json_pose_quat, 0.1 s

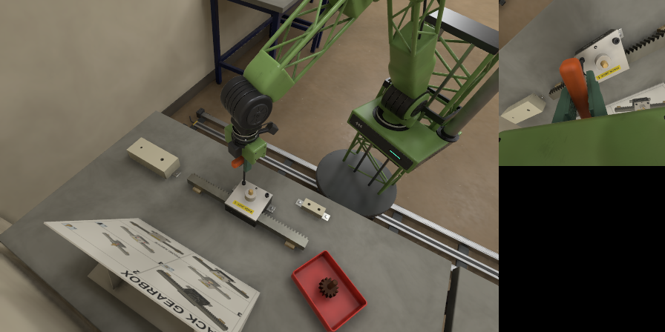R 847 -5 137, -1 1 -100, -16 99 1, 17. Base. Camera 1103 368 763, -35 -48 -81, -84 55 4
{"arm": {"position": [0.847, -0.005, 0.137], "rotation": [0.004, 0.079, -0.997, -0.003], "gripper": 0.017}, "base": [0.000, 0.000, 0.000]}

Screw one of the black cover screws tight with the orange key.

{"arm": {"rotation": [0.005, 0.250, -0.968, -0.002], "gripper": 0.000}}
